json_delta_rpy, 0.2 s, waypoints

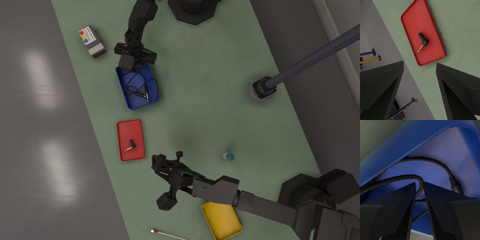R 414 -291 47, 37 34 -86, -73 68 -4, 8. L 480 52 155, 42 -54 -72, -43 58 -69, 32. Camera 379 31 932, -3 -8 -100, -89 46 -1

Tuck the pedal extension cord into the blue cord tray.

{"right": {"position": {"x": 0.3, "y": 0.0, "z": 0.2}, "rotation": {"roll": 0.0, "pitch": -0.1, "yaw": 0.0}, "grip": 0.33}, "left": {"position": {"x": 0.1, "y": 0.2, "z": -0.1}}}
